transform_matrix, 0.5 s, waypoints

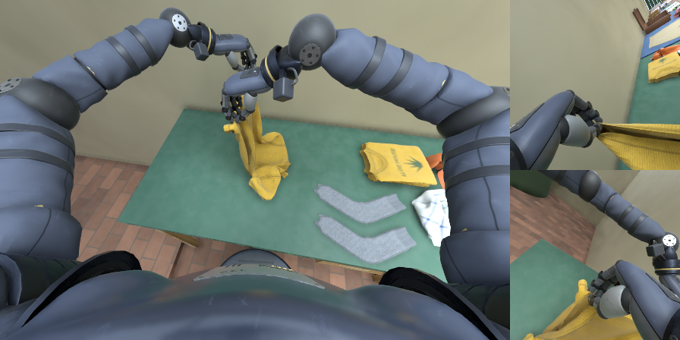R 455 66 1111, 3 17 -98, 22 96 17, 0, tips 16 45 122, 21 58 125, 4 55 124, -13 51 122, -28 54 109. L 670 52 1111, 18 -37 -91, -43 81 -41, 0, tips 16 -46 122, 21 -58 126, 4 -55 124, -12 -51 122, -28 -53 110. Base. Head 3 58. Camera 119 3 1410, 53 3 -85, 5 -100 0
right matrix: -0.974 0.223 0.033 0.455 0.225 0.959 0.171 0.066 0.007 0.174 -0.985 1.111; gripper: 0.000; thumb: 0.016 0.045 0.122; index: 0.021 0.058 0.125; middle: 0.004 0.055 0.124; ring: -0.013 0.051 0.122; little: -0.028 0.054 0.109
left matrix: -0.885 -0.429 0.184 0.670 -0.466 0.805 -0.366 0.052 0.009 -0.409 -0.912 1.111; gripper: 0.000; thumb: 0.016 -0.046 0.122; index: 0.021 -0.058 0.126; middle: 0.004 -0.055 0.124; ring: -0.012 -0.051 0.122; little: -0.028 -0.053 0.110
base: 0.000 0.000 0.000
head: 0.052 1.014

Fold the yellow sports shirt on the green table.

right matrix: -0.967 0.250 0.044 0.462 0.253 0.953 0.168 0.119 0.000 0.173 -0.985 1.058; thumb: 0.017 0.057 0.116; index: 0.020 0.047 0.121; middle: 0.004 0.052 0.122
left matrix: -0.883 -0.432 0.183 0.679 -0.469 0.806 -0.362 0.104 0.009 -0.405 -0.914 1.058; thumb: 0.017 -0.059 0.116; index: 0.020 -0.045 0.121; middle: 0.004 -0.052 0.123; ring: -0.012 -0.052 0.122
base: 0.000 0.000 -0.001
head: 0.049 1.014
